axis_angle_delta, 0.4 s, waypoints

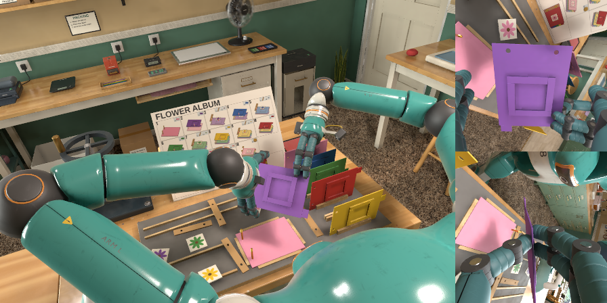R 386 -88 1096, -57 59 -58, -41 41 82, 0, tips 0 -6 144, 12 7 146, -12 7 146. L 391 31 1103, 48 -47 -74, 51 -53 67, 126, tips 0 75 145, 12 -74 147, -12 -74 147. Base. Camera -157 262 1638, 78 -23 -59, -35 -93 -10

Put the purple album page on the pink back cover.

right position: 0.0 0.0 0.0; thumb: 0.0 2.1 -1.2; index: 0.0 -1.7 -0.8; middle: 0.0 -1.8 -0.9
left position: 2.6 -2.8 -4.1; rotation: -0.60 0.80 0.02 1.2
base: 0.0 0.0 0.0
